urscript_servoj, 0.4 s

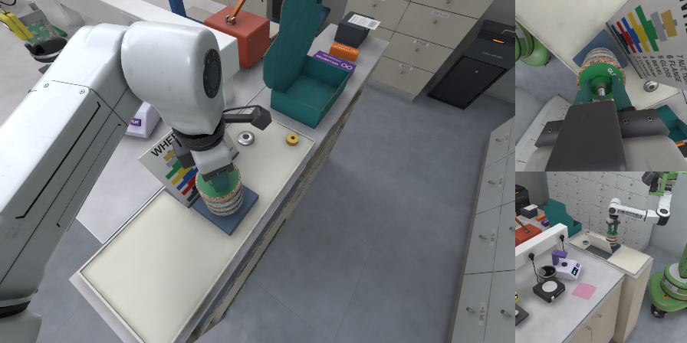R joints -90 81 85 96 -81 -96 -129, 693 310 162, 0 0 -100, 83 56 0, 38. Torso joints 535. Base. Head 8 60. Camera 508 205 519, 49 7 -87, 14 -99 0
servoj([-1.5681, 1.4084, 1.4860, 1.6723, -1.4152, -1.6709, -2.2564])
rq_move(151)
set_torso([0.535])
set_base([0.000, 0.000, 0.0000])
set_head([0.1402, 1.0479])

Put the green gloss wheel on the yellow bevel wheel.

servoj([-1.5678, 1.4076, 1.4863, 1.6714, -1.4143, -1.6703, -2.2552])
rq_move(110)
